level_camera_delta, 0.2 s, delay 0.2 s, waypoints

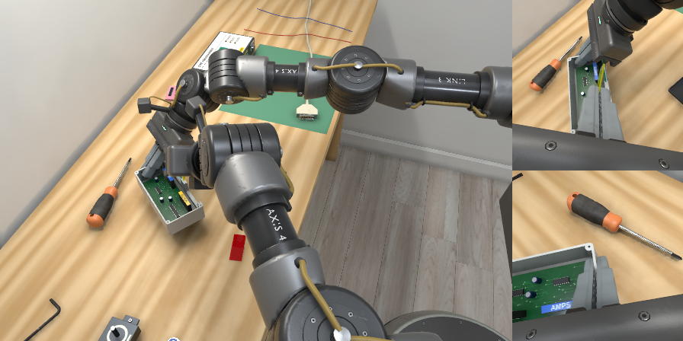R -243 683 614, -59 72 -38, -55 -1 84, 2. L -136 570 527, -42 69 59, 91 32 27, 1. Camera 747, -1 75 67, 100 1 0

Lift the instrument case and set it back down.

R500470495498500501498 L500504500498479474499
